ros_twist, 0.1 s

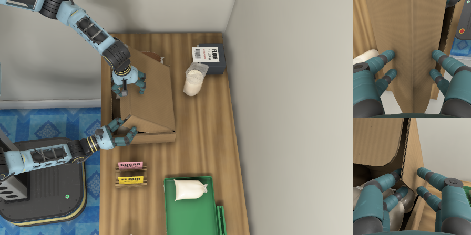R 490 -66 157, 96 28 9, 28 -96 3, 14, tips 18 -15 131, 19 15 131, -19 16 131, -19 -15 131. L 504 57 233, 19 -2 -98, -98 8 -19, 58, tips 19 38 131, 19 -35 131, -19 -35 131, -19 40 131. Base. Camera 457 -600 1465, 14 39 -91, 98 -15 9

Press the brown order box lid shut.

right_twist: {linear: {x: -0.114, y: -0.014, z: 0.007}, angular: {x: 0.00, y: 0.00, z: 0.00}}
right_gripper: {position: 0.014}
right_thumb: {thumb_x: 0.000, thumb_y: 0.000, thumb_z: 0.000}
right_index: {index_x: 0.000, index_y: 0.000, index_z: 0.000}
right_middle: {middle_x: 0.000, middle_y: 0.000, middle_z: 0.000}
right_ring: {ring_x: 0.000, ring_y: 0.000, ring_z: 0.000}
left_twist: {linear: {x: -0.003, y: 0.000, z: 0.002}, angular: {x: 0.00, y: 0.00, z: 0.00}}
left_gripper: {position: 0.057}
left_thumb: {thumb_x: 0.000, thumb_y: 0.000, thumb_z: 0.000}
left_index: {index_x: 0.000, index_y: 0.000, index_z: 0.000}
left_middle: {middle_x: 0.000, middle_y: 0.000, middle_z: 0.000}
left_ring: {ring_x: 0.000, ring_y: 0.000, ring_z: 0.000}
cmd_vel: {linear: {x: 0.000, y: 0.000}, angular: {z: 0.00}}
